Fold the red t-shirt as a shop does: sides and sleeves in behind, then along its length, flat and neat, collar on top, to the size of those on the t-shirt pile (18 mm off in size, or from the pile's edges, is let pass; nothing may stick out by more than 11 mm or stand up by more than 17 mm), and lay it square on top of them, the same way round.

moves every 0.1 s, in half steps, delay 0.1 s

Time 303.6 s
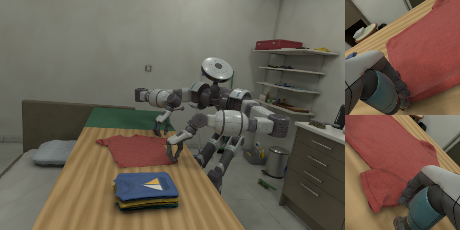C513 R496633656509599507421511439024t522538652i530581653m506584654e441585760 L516634556500600500592500539000t522454654i531437655m507441654e655576571

R508486486497504506500t499495501i500503501m500500501e499488473
R513494479497504506500
R518494467497504506500
R523498459496504505500
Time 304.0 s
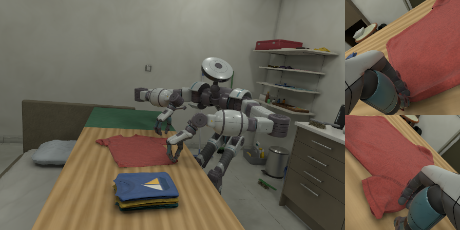C513 R498630652505600504419506441029t521534653i530583654m506584655e441583755 L516634556500600500592500539000t522454654i531437655m507441654e655576571

R525498456496504505500
R523500459496504505500
R520500463497502506500e508498445
R514504472497502506500
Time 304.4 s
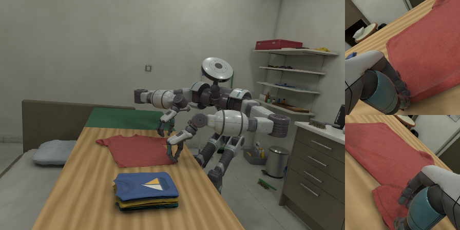C513 R503629644502600501417502444030t521533653i530583654m506584655e443585742 L517634556500600500592500539000t522454654i531437655m507441654e655576571

R511506480496502505500
R506514487496500505500
R504516491
R502512496499500503500
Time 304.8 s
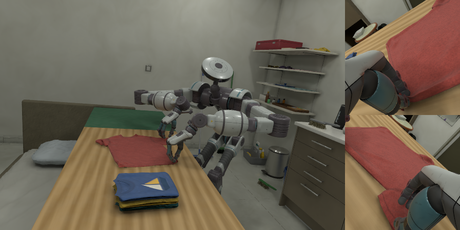C513 R505631640498600498417497444030t521533653i530583654m506584655e444585735 L517634556500600500592500539000t522454654i531437655m507441654e655576571

hold
hold
hold
R502504503498500501500
R503506505
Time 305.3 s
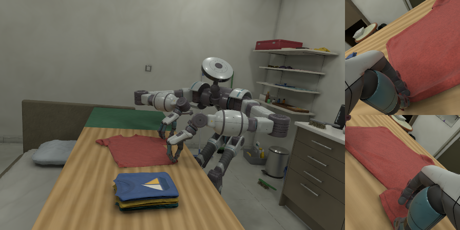C513 R505632639497600498417496444030t521533653i530583654m506584655e445586734 L517634556500600500592500539000t522454654i531437655m507441654e655576571

R505510509498500501500
R505514509499500503500
R503518505499500503500
R501518502
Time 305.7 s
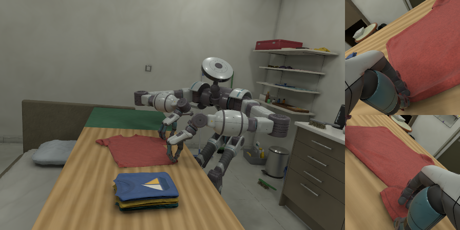C513 R506634641496600497417495444030t521533653i530583654m506584655e445588735 L517634556500600500592500539000t522454654i531437655m507441654e655576571

R500516500498500501500
R500514500e500502500
R500510500
hold
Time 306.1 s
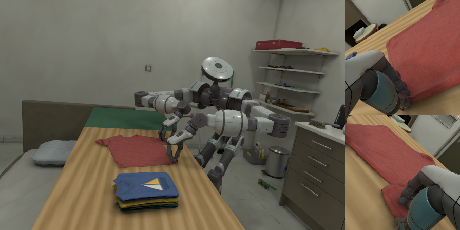C513 R506637641495600496417494444029t521533653i530583654m506584655e445589735 L517634556500600500592500539000t522454654i531437655m507441654e655576571

hold
Rt501498501
Rt501500501i500499500m500498500
R497510499t501503501i500495500m500494500
R496510498t501504500
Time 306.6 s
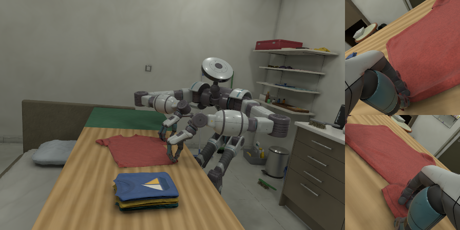C513 R506637641495600496417494444029t521534653i530583654m506583655e445589735 L517634556500600500592500539000t522454654i531437655m507441654e655576571

R494510497t501504500i500495500m500494500
R491510496t501505500i500495500m500494500
R490510494t501506500i500495500m500494500
R490510494501500502500t500507500i500495500m500494500
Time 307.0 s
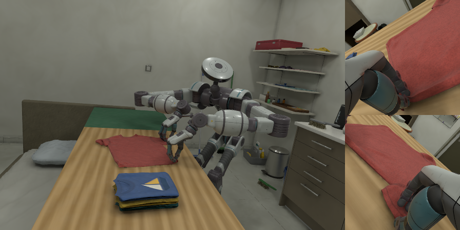C513 R506636641496600496417494444021t521534654i529577655m506575655e444589735 L517634556500600500592500539000t522454654i531437655m507441654e655576571

R490512494t500508499i500495500m500494499
R490512494t500509499i500495500m500494499
R491510496t500509499i500495500m500494500
Ri500494500
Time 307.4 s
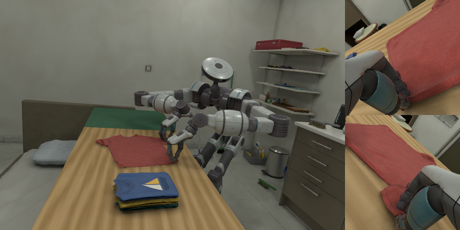C513 R504636640496600497417495444010t521538654i529570655m506568654e444588736 L517634556500600500592500539000t522454654i531437655m507441654e655576571

R495510498t501508499i500494500m500495500
R496510498500500500500t500507499i500494499
Rt500507500i500495499m500497500
Rt500507500
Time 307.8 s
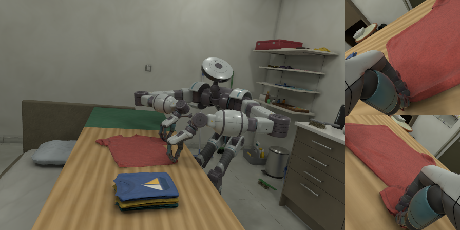C513 R504637640496600497417495444000t521544654i530564655m506562655e444588736 L517634556500600500592500539000t522454654i531437655m507441654e655576571

Rt501508499
hold
Rt502519494i500488496m500495497
Rt504531488i499480492m501491495
Rt505540482i498474488m501488493
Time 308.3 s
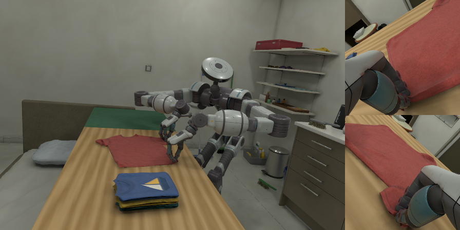C513 R504636639496600497417495444000t521546655i530563655m506561655e444588736 L517634556500600500592500539000t522454654i531437655m507441654e655576571

hold
hold
hold
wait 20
R496498500501502502500 L497500499
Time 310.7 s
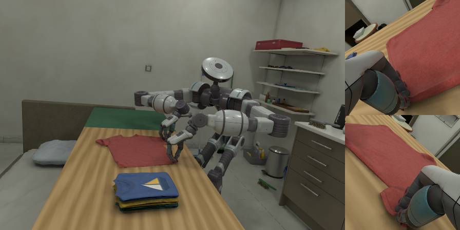C513 R504637639496600497417495444000t520547654i530562655m504559653e444588736 L517634556500600500592500539000t522454654i531437655m507441654e655576571

R496488500502504499500 L497498499
R495476498 L497496499501500497500
R496468498501504497500e498476497 L500492500
R494464497502504496500e497456495 L497490499502500496500
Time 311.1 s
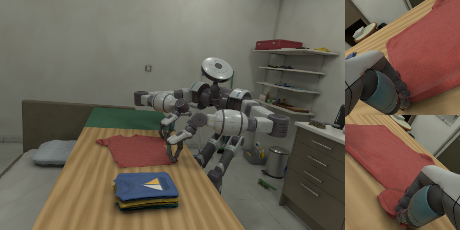C513 R503634639497600498416496445000t520547654i530562655m504559653e444588736 L516634556501600500592498539000t522454654i531437655m507441654e655576571

R488462495504506495500e495442496 L496490498502502495500
R483460494504506495500e496450500 L494492497502502495500
R477456492503506494500e497464506 L491490496502500495500
R471454489503506494500e498470508 L489488497503500494500
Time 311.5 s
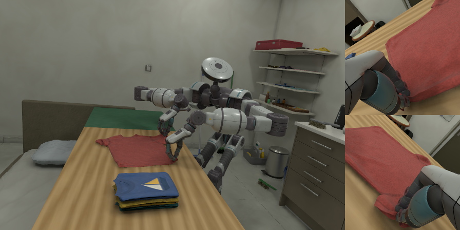C513 R501626638500600500414500449000t520548654i530562655m504559653e443578735 L516632555504600502592495539000t522454654i531437655m507441654e652574570

R465456488503508494500e499456507 L487488498503500494500
R459458484503508494500e499446510 L485490495502500495500
R455460482503508494500e498454513 L484490493502500495500
R447464480505508493500e499474510 L482490492502500492500
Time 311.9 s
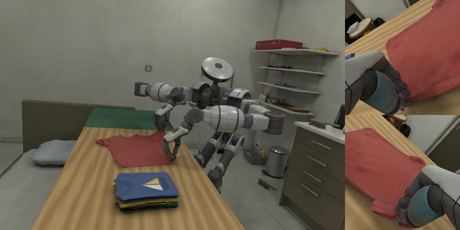C513 R493617636505600503412506453000t520548654i530562655m504559653e443569737 L513630554509600504592491539000t522454654i531437655m507441654e648573570

R441466476504508491500e499486510 L478488490502500492500e465484499
R435474475502508492500e499492510 L477494492502502492500e463486500
R433480476502508492500e499496507 L476496491503502494500
R433488476503508494500e498500505 L476496491503500494500
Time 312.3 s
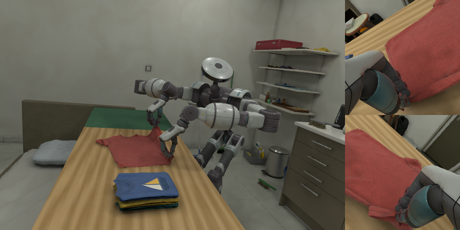C513 R481610631511599505410512459000t520548654i530562655m504559653e443565739 L509628553514599506591485538000t522454654i531437655m507441654e640570570

R432494474503508494500 L478498490502500495500
R432500474502508495500 L477498492502500495500
R436508477502508495500e501502497 L479502491502500492500
R442514478502508495500e501502497 L479504491
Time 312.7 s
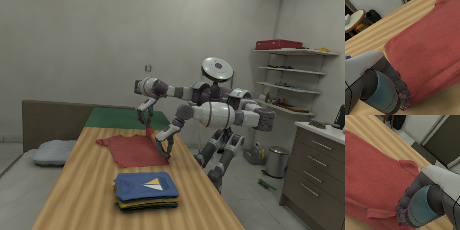C513 R468610625517598507408518464000t520548654i530562655m504559653e443566739 L505627551518598508591480537000t522454654i531437655m507441654e633570570

R447518480501508493500 L480504493502500495500
R453524483501508493500 L485506495502500495500
R459526484502506495500 L485506495502500495500
R465524488502506496500 L488506495502500495500
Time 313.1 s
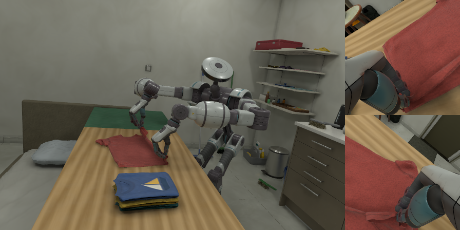C513 R458613621522597507408524470000t520548654i530562655m504559654e443567738 L501628550522597509590476537000t522454654i531437655m507441654e626569571

R472522488501504497500 L491506496
R479520491501504497500 L494504497501502497500
R485518495501504497500 L494504497501502497500
R492510498
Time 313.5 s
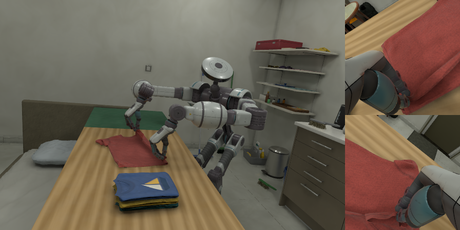C513 R452618619525596508408527473000t520548654i530562655m504559654e443570737 L499629549525596510589473536000t522454654i531437655m507441654e622569571

hold
hold
hold
hold
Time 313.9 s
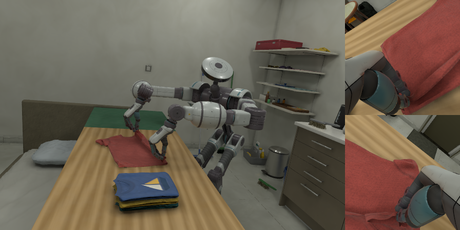C513 R452619619526596508407527473000t520548654i530562655m504559654e443571736 L499629549526596510589472536000t522454654i531437655m507441654e621569571

hold
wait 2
R495504498 L497500499502500499500
R489510497501502497500 L495500498501500497500
R485518495502502495500 L491502496501500497500
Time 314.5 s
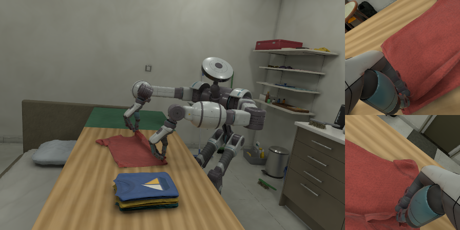C513 R451619619526596508407527473000t520548654i530562655m504559654e443571736 L499629548526596511589472536000t522454654i531437655m507441654e621569571

R483520494502504495500 L488504495502500495500
R482522492502504495500e501504497 L488504495502500495500
R482526492502504495500 L486504496502500495500
R481528495500504496500 L487504494
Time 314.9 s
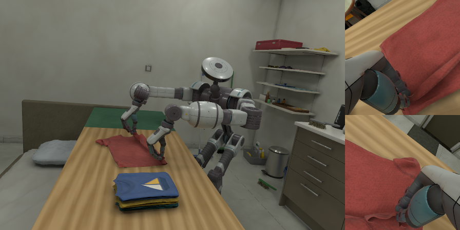C513 R448623617530595508408531476000t520548654i530562655m504559654e443572735 L497630548529595512588469536000t522454654i531437655m507441654e616569572

R483530494501504497500 L485506495501500497500
R484528495501504497500 L485510495
R487528494501504497500 L486510496501502497500
R488524495499504498500 L491510496
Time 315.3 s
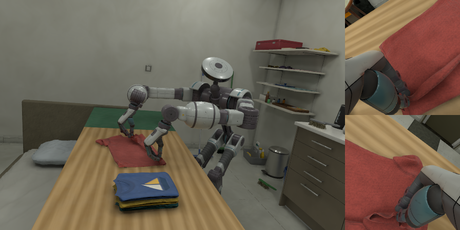C513 R444629616533594508408534479000t520548654i530562655m504559654e444575734 L494631546531594512587467536000t522454654i531437655m507441654e612570573

R491520496 L492506498
L496504498
hold
hold
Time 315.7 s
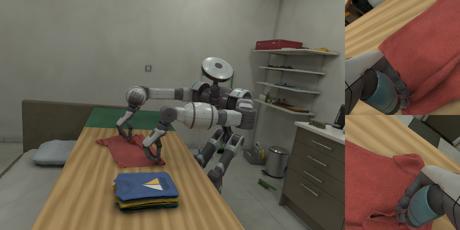C513 R443633616534594507408534480000t520548654i530562655m504559654e444577734 L492633546531594513587466535000t522454654i531437655m507441654e609571574

hold
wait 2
R497502499 L499500498
R494502497 L496500498
R491502496 L495502498
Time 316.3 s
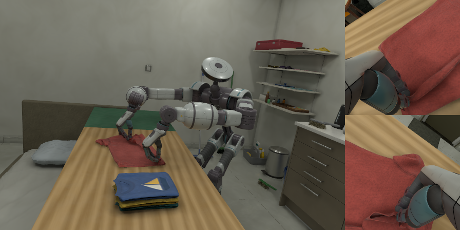C513 R443633616533594507408534480000t520548654i530562655m504559654e444577734 L492632546531594512587466535000t522454654i531437655m507441654e609571574

R491500496 L495502498
R495500498
hold
hold
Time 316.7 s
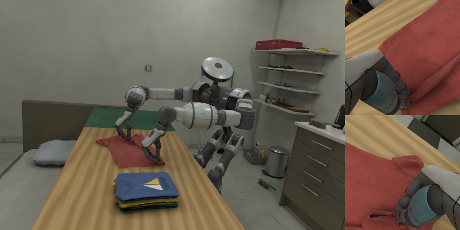C513 R441633615533594507408534480000t520548654i530562655m504559654e444577733 L492633546531594512587466535000t522454654i531437655m507441654e608571574

hold
R497500499500500504500t506535484i498477489m503492495 L497500499499500503500t504466485i497522490m500508495
R496500498499498510500t504519492i499496498m502502498 L497500499498500508500t502482492i498508496m499496498e513496495
R496500498497498511500t502495498i500512500m500518501e498490501 L497500499497500511500t500504498i499487500m500482501
R497500499497496511500t501482500i499520501m500524502 L497498499495500512500t500516500i499480501m500478502
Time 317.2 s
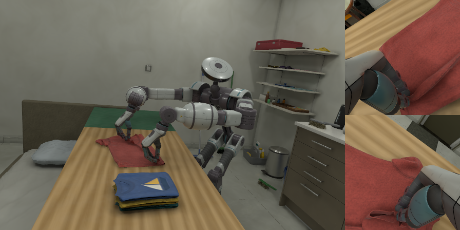C513 R441633615529595507407530479000t520550653i530565655m505562653e444577733 L491633545528595511588470535000t521453653i530436655m505438653e609571574

R496498500497496511500t501478501i500521499m501520501 L495498498495498512500t501519501i500479500m501482501
R497502499497496511500t500485501i500513499 L495500498495500512500t500513501i500487499m500489500
R496500498497498511500t500496500i500504499 L496502498497500511500t500504500i500496499
R496500498497498511500 L497502499497500511500
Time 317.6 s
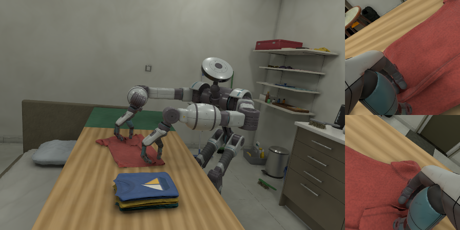C513 R439633614522597505406522476035t521530653i530586654m506585654e444576734 L490633545520598508591478536034t522470653i530414654m506416654e613571573

R495500498497496511500 L497502499496500509500
R496500500498496513500 L497500499494500510500
R496500500497498511500 L496498498495500512500
R497500499497498511500 L496500498497500511500
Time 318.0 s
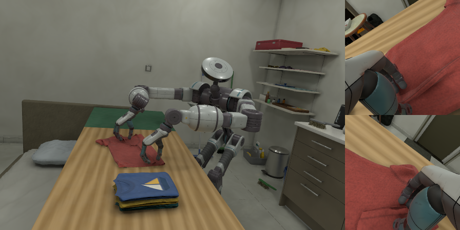C513 R438633614514599504405514474035t521530653i530586654m506585654e443576735 L489633544514599505592486537035t522470653i530415654m506415654e617573572

hold
hold
hold
hold
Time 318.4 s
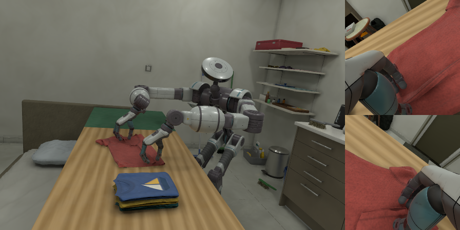C513 R438633614510599503404510473034t521530653i530586654m506585654e443576736 L488633544510599504592489537035t522470653i530415654m506415654e619574571

hold
R497492499501498502500 L501504497496500509500
R495486498499498503500 L498508497492500518500
R494478497498498504500 L493508492491500521500
R492476498498498505500 L483504491493500520500
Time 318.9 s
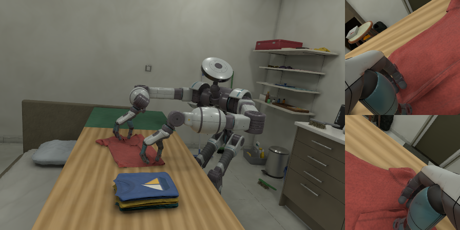C513 R437632614509600503404509472034t521530653i530586654m506585654e443575736 L488634544504600501593496537035t522470653i530415654m506415654e623576571

R487476498498496505500 L473502485e494506501
R484478495498496505500 L466504485e475500505
R478478494499496503500 L462500485e460498507
R474478491499496503500 L462502485e458502508
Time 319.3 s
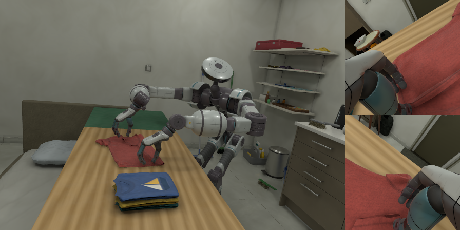C513 R435627613505600502405505470034t521530653i530585654m506585654e443573736 L483634541495600498593505537035t522470653i530415654m506415654e622577571

R468480488500496500500e501486497 L461500483e455502510
R461480488500496500500e502486495 L462498485e458502510
R454480487498494501500e502488495 L468492488e465498508
R452484488499494503500 L475488493e473496506
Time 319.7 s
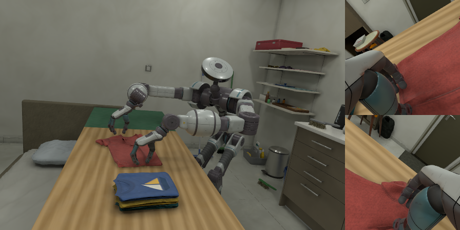C513 R428622611505600502406505467034t521530653i530585654m506585654e443570735 L475634538496600499593505537035t522470653i530415654m506415654e613578573

R449488487499496503500 L475482493e473492506
R451490486499496503500 L472480491
R452494488498494501500 L468482488499500498500
R455498489498494501500 L462484489
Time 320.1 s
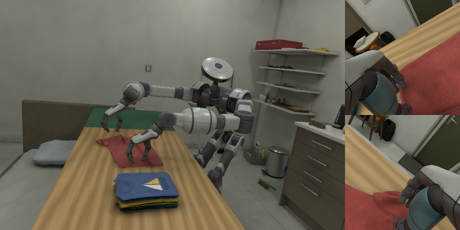C513 R418620608504600502407504464034t521530653i530585654m506585654e444570734 L469631536496600498593505537035t522470653i530415654m506415654e607577574

R455500493498496501500 L460490486
R459500493498496501500 L458496487502500499500
R460500495500496500500 L458500487
R465500495500496500500 L459502489499500498500
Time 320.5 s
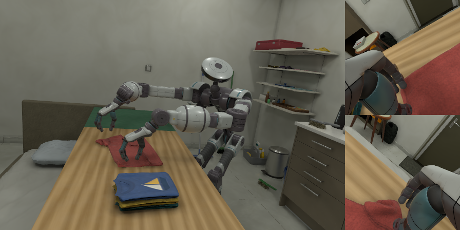C513 R409619606503600501408504460034t521530653i530585654m506585654e444570732 L462629533497600499593503537035t522470653i530415654m506415654e596576578

R466500496499496503500e502494495 L463504487
R470500496499496503500 L466506489
R473500497 L470506492
R480502497500498500500 L475510493499500498500
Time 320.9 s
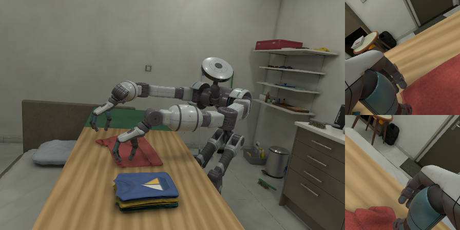C513 R402619605503600502410503457034t521530653i530585654m506585654e444570730 L454630531498600499593502537035t522470653i530415654m506415654e584576583

R487500498
hold
hold
hold
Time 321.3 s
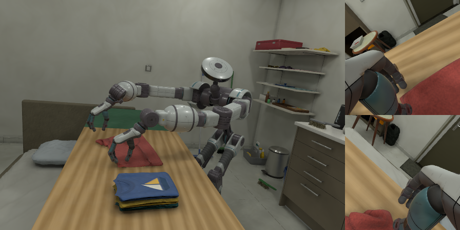C513 R399619605503600502410504457034t521530653i530585654m506585654e445570729 L451631530499600499593501537035t522470653i530415654m506415654e579577586

hold
L497502499
R503502498499498498500
R509502492501496497500 L498504501
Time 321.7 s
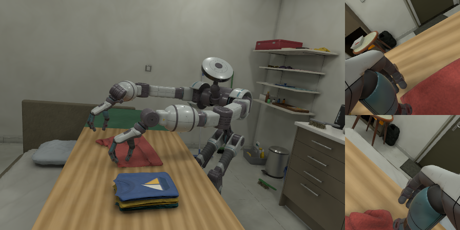C513 R399619605503600502410503457034t521530653i530585654m506585654e445570730 L451631530499600499593502537035t522470653i530415654m506415654e579577586

R514504488504492495500 L499504503
R518506483505490493500 L498508504
R518512483506490490500 L498510501
R521516484506490490500 L497510502
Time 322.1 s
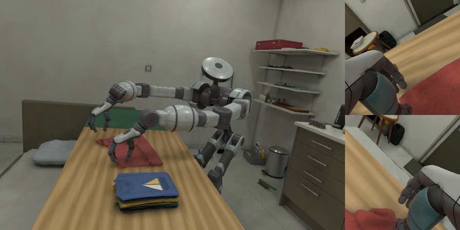C513 R402620603506600504412507452034t521530653i530585654m506585654e445570727 L450632530499600499593502537035t522470653i530415654m506415654e579577586

R521522484506488490500 L498510501
R520524486506488490500 L499510503
R517526490506488490500 L500512500
R515526494506488490500 L500510500
